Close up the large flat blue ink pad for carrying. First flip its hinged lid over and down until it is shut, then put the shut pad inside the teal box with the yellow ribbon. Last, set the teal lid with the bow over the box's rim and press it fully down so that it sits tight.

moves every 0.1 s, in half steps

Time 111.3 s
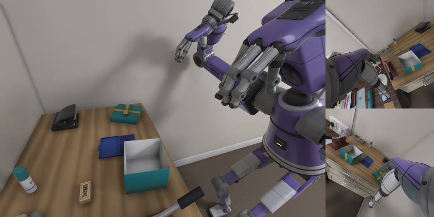C531 R536536413500600500407500463096t515488623i521606624m504606625r487607622e564544471 L542526311500600500593500537096t515512623i521394624m504394625r487393622e605520272

hold
Rt500499499i500502499
Rt500492497i500509496m500505498r500503499
Rt499484492i500517491m500512493r500509495
Rt500480487i500521486m500520486r500516490
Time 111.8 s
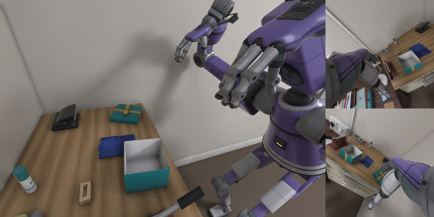C531 R536536413500600500407500463096t515481620i521611622m504611623r487610620e564544471 L542526311500600500593500537096t515512623i521394624m504394625r487393622e605520272

Rt500483487i500518487m500515488r500517488
Rt498491491i500511490m500510492
Rt500495495i500505494m500507495r500507494
Ri500502497r500506495
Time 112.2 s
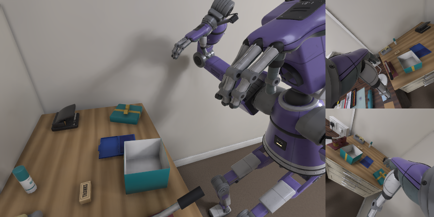C531 R536536413500600500407500463096t514465608i521629609m504627611r487626609e564544471 L542526311500600500593500537096t515512623i521394624m504394625r487393622e605520272

Rm500503497
R500500498t501500499r500503497
R500504492496500498500
R501508482492500494500
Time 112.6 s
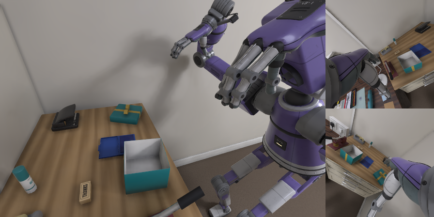C531 R536536412500600499407500463096t515464606i521630607m504630608r487631604e564544471 L542526311500600500593500537096t515512623i521394624m504394625r487393622e605520272

R499512472484500487500
R500516458479500481500
R502518448473500475500e498504500
R507520436467504467500e498504500
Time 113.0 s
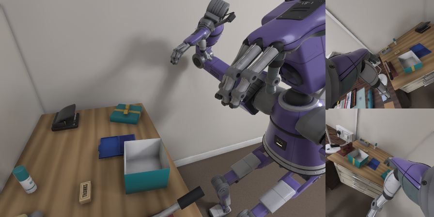C531 R536540403513598486407507463096t515464606i521630607m504630608r487631604e563545471 L542526311500600500593500537096t515512623i521394624m504394625r487393622e605520272

R511518428460508458500e498506500
R513518422456510448500e494514500
R513512416450516438500e494516500
R511504412447522426500e494516500
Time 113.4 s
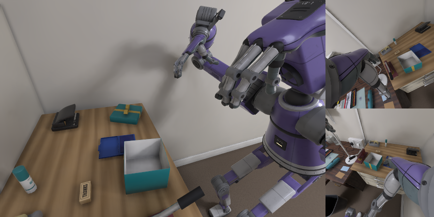C531 R540542386543579457411529464096t515464606i521630607m504630608r487631604e561547470 L542526311500600500593500537096t515512623i521394624m504394625r487393622e605520272

R507492414445528416500e496518502
R495484418444536402500e496520502
R475476425446542390500e496520502
R449472434449548378500e494518500
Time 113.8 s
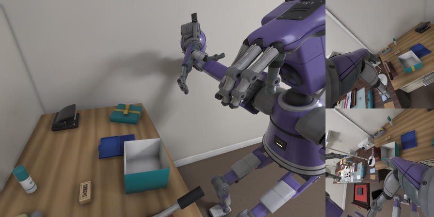C531 R540537368562519424436568465096t515464606i521630607m504630608r487631604e560550470 L542526311500600500593500537096t515512623i521394624m504394625r487393622e605520272

R420476447451554368500e494522500
R389484462451556360500e494524500
R359490476452558356500e488520494
R332492487450558354500e481506483
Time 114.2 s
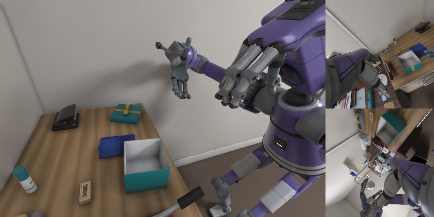C531 R517530359510449415502586449096t515464606i521630607m504630608r487631604e558554469 L542526311500600500593500537096t515512623i521394624m504394625r487393622e605520272

R326496499447556364500e475496475
R320504507447556372500e469492467
R329518513450552384500e466486459
R337538518452554386500
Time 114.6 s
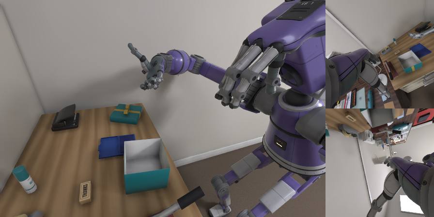C531 R482530360439447441537547420096t515464606i521630607m504630608r487631604e551552462 L542526311500600500593500537096t515512623i521394624m504394625r487393622e605520272

R357560520456554388500
R377584523458554390500
R403598524460552394500e470488451
R429612523462552396500e472490451
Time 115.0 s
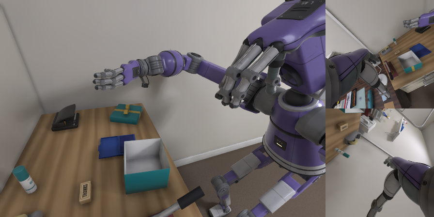C531 R450549367401510486513489401096t515464606i521630607m504630608r487631604e545549452 L542526311500600500593500537096t515512623i521394624m504394625r487393622e605520272

R459616518468552401500e476486451
R483612513470552405500e478482449
R504604508470554407500e478486447
R520590503471556411500e480490447
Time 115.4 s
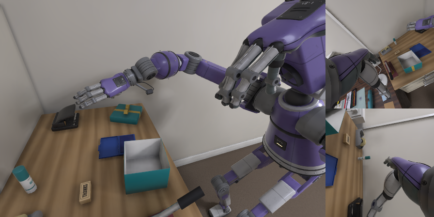C531 R447575371430571509463475411096t515464606i521630607m504630608r487631604e540546442 L542526311500600500593500537096t515512623i521394624m504394625r487393622e605520272

R530568499473556421500
R530542495475556435500
R528526495478554447500
R524514495482550457500
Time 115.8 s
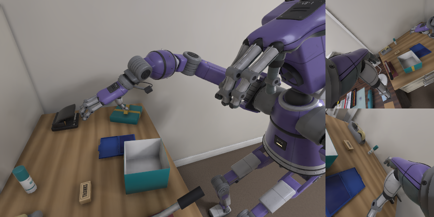C531 R454586371477597512422489438096t515464606i521630607m504630608r487631604e537545433 L542526311500600500593500537096t515512623i521394624m504394625r487393622e605520272

R520508497483546465500
R516506497487538473500e493504478
R514504497491532480500e495508484
R512502498493526484500
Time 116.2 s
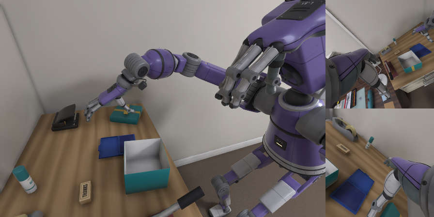C531 R459588370501600505407503463096t515464606i521630607m504630608r487631604e536546428 L542526311500600500593500537096t515512623i521394624m504394625r487393622e605520272

R508500498494520488500
R504500498496512492500
R502500498
hold
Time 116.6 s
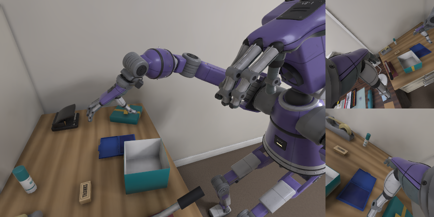C531 R461588369508600502404508473096t515464606i521630607m504630608r487631604e535546426 L542526311500600500593500537096t515512623i521394624m504394625r487393622e605520272

hold
hold
R500520500
R500544500i500499500r500499501
R500568502t500501501i500499501m500499501
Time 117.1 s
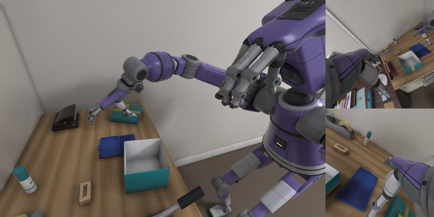C531 R461594369507600502404508472096t515464606i521629607m504630608r487631605e535547427 L542526311500600500593500537096t515512623i521394624m504394625r487393622e605520272

R500578502t500500501i500499500m500500501r500498502
R500582500502502500500t500503502i500499501m500499501r500499501
R500576500t500501501m500499501
R500562500500500500500t500502501i500499501e498522502
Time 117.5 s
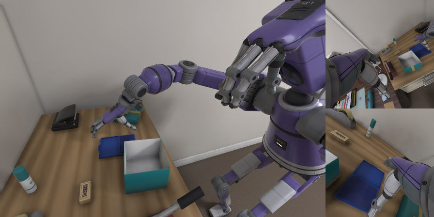C531 R461610369508600503404508473096t515466608i521628608m504629609r487629606e534555428 L542526311500600500593500537096t515512623i521394624m504394625r487393622e605520272

R500542502t500504503i500497502m500498501e498514502
R502522500t500499500i500500501m500500501e500506502
Ri500501500
hold
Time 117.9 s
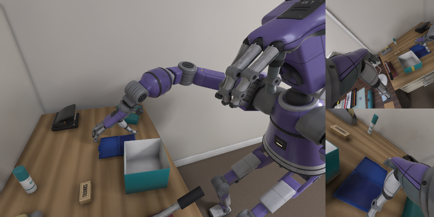C531 R461614369508600502404508473096t515466609i521628609m504629610r487629606e534556428 L542526311500600500593500537096t515512623i521394624m504394625r487393622e605519272

Rt500499499
R498502500
R498504500
R500508500
R500510498
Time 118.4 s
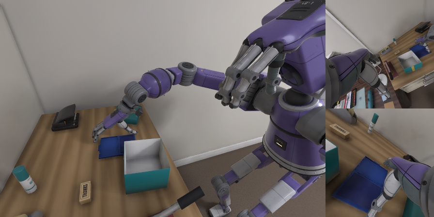C531 R461615369508600502404508473096t515465608i521628609m504629610r487629606e534557428 L542526311500600500593500537096t515512623i521394624m504394625r487393622e605520272

R500512500
R500512500
R500512500
R500512500
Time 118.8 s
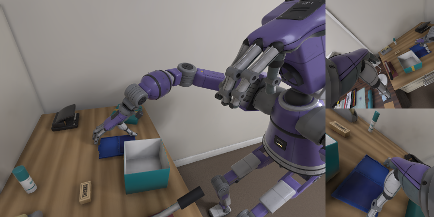C531 R461617369508600502404508473096t515465608i521628609m504629610r487629606e534558428 L542526311500600500593500537096t515512623i521394624m504394625r487393622e605520272

R500512500
R500500500
Rm501499500
hold
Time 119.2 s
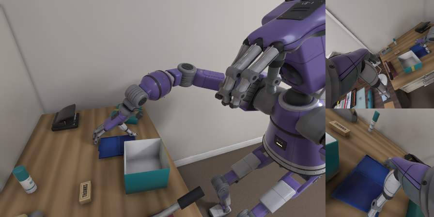C531 R461617369507600502404507473096t515465608i521628609m504629610r487629606e534558428 L542526311500600500593500537096t515512623i521394624m504394625r487393622e605520272

hold
hold
hold
R504500502498500506500
R508502502498500510500t500502503i500496503m500498502r500497503
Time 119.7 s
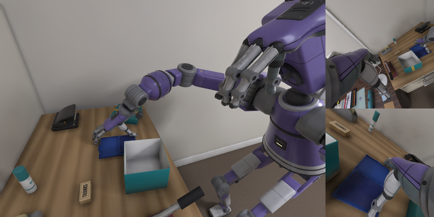C531 R461617369506600502404506473096t515465608i521628609m504628610r487629606e534558429 L542526311500600500593500537096t515512623i521394624m504394625r487393622e605520272

R506502502498500508500t500505505i500494505m500496504r500495504
R502500500498500504500r500495504
Rt500503502i500499501m499500500r500494505
Rt500504502i500498500m500500499
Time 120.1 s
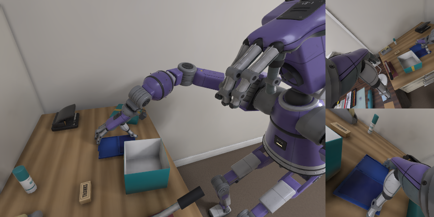C531 R461617370502600501404502473096t515468611i521623613m504625613r487624610e534558432 L542526311500600500593500537096t515512623i521394624m504394625r487393622e605520272

R500502500
Rt500505503i500497502m500498501r500497502
Ri500497502
hold
R500500500500500504500r500499500
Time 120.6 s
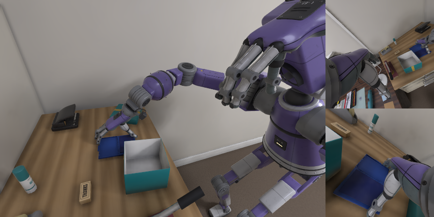C531 R462617370502600501404502473096t515470612i521623613m504624613r487620614e534558431 L542526311500600500593500537096t515512623i521394624m504394625r487393622e605520272

R502494500497500514500
R504488500493498524500
R508482502491498530500r501500500
R510482502491500532500t500503502i500498501
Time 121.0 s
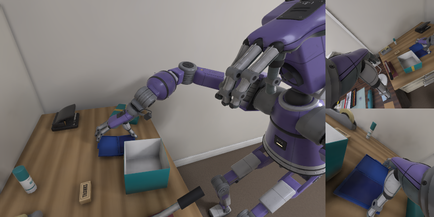C531 R462615370489599497405488472096t515470612i521623613m504624613r487620613e536558437 L542526311500600500593500537096t515512623i521394624m504394625r487393622e605520272

R508486502493500524500t500501500i500499500r501500500
R506490500495500516500t500498498i500501499m500501499r499500500
R502494500t500497497i500502498m500502498r499501499
R500494500t500497497i500503498m500503498r499503498
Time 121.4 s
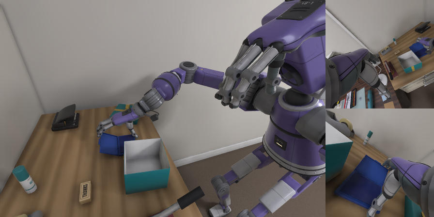C531 R463612370476597494407476473096t515469611i521623612m504625612r487620613e538559442 L542526311500600500593500537096t515512623i521394624m504394625r487393622e605520272

R500482500t500496496i500506496m500504497r500508493e500486498
R498468496t500496497i500505496m500504497r501508493e500478496
R487458481502500494500r501507494
R475456465502500488500
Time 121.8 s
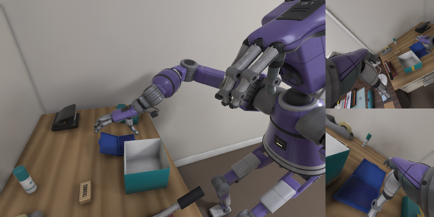C531 R462607368478597494406477473096t515465607i521629608m504629609r487628606e538556440 L542526311500600500593500537096t515512623i521394624m504394625r487393622e605520272

R470458453503500486500
R472466455504500488500
R481480471
R492492490500500498500
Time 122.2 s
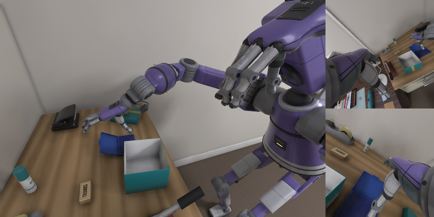C531 R457600360486599496405485473096t515464607i521629607m504630608r488630605e534552428 L542526311500600500593500537096t515512623i521394624m504394625r487393622e605520272

hold
R500500502500500500500
hold
hold
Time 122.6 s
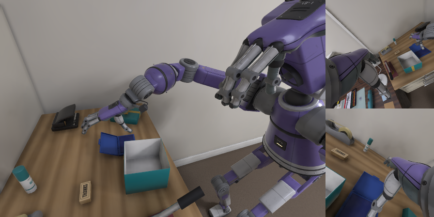C531 R457600360486599496405486473096t515464607i521629607m504630608r488630605e534552428 L542526311500600500593500537096t515512623i521394624m504394625r487393622e605520272

hold
Rt500502502i498497503m500493503r500499501
Rt501508507i497490509m500461507r499481508
Rt501516512i495482513m501428490r500433502
Rt501519513i495481513m502426467r502418476
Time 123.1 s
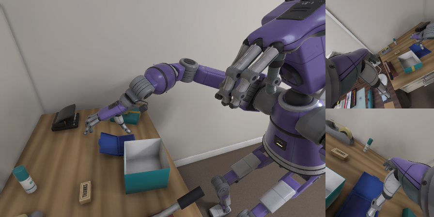C531 R457600360486599496405486473096t516471613i518621615m504592615r487606614e534552428 L542526311500600500593500537096t515512623i521394624m504394625r487393622e605520272

Rt499516509i497485508m502452460r503434453
Rt500510505
hold
Rt500502501
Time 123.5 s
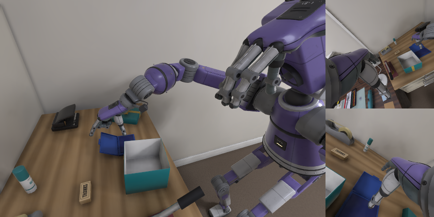C531 R457600360486599496405486473073t515487623i515606623m506544576r490541569e534552428 L542526311500600500593500537096t515512623i521394624m504394625r487393622e605520272

Rr500500498
hold
hold
R498504500t500502501i500497502
R496506498500500498500i500495502
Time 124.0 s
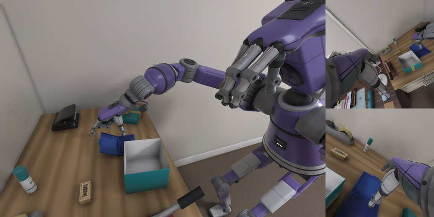C531 R456600360486599496405486473070t515489623i515605624m506544575r490541566e534552428 L542526311500600500593500537096t515512623i521394624m504394625r487393622e605520272

R496508498t500503501i500495502
R496508498500500498500t500505501i500490502m500500499r500500499
R496508498500500498500t500503501i500496501r500499500
R494508498500500498500t500505500i500496500
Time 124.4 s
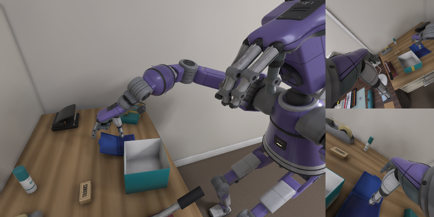C531 R455602360488599496405487473062t515493625i515596626m506544574r490540566e534553426 L542526311500600500593500537096t515512623i521394624m504394625r487393622e605520272

R494508500502500498500t500504500r500500501
R496508500502500498500i500497500
R496508500500500498500t500504500i500497500
R496508498500500496500t500504500i500496500
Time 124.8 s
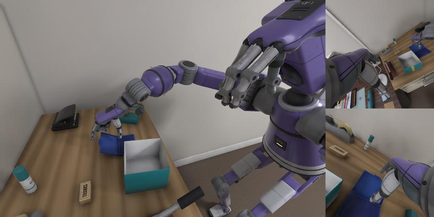C531 R455604360490599497404489473055t516498625i515593626m506544574r490540566e533554425 L542526311500600500593500537096t515512623i521394624m504394625r487393622e605520272

R496508498t499504500
R496506498500500498500t499504500i499497500
R496508500500500498500t500504500i500497500
R496510500
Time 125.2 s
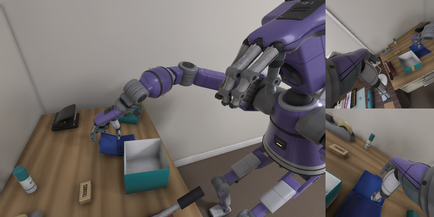C531 R454605359491600497404491472049t515503625i515590626m506544574r490540566e533555423 L542526311500600500593500537096t515512623i521394624m504394625r487393622e605520272

R496516500502500496500t500503500i500497500
R496522498502500494500t500506500i500497500
R496524498502500494500t500504500
R498524500502500494500t500505500i500495500
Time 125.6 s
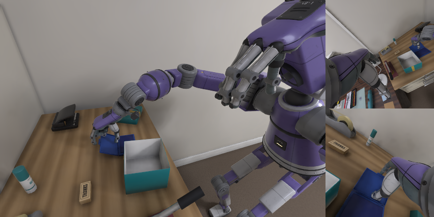C531 R453610359495600499404495472042t515508625i515586626m506544574r490540566e532557420 L542526311500600500593500537096t515512623i521394624m504394625r487393622e605520272

R504514502i500492500
R510506502500500498500t500505500i500495500e502496508
Rt500508500i500496500e502488506
R500498500t500510500i500495500
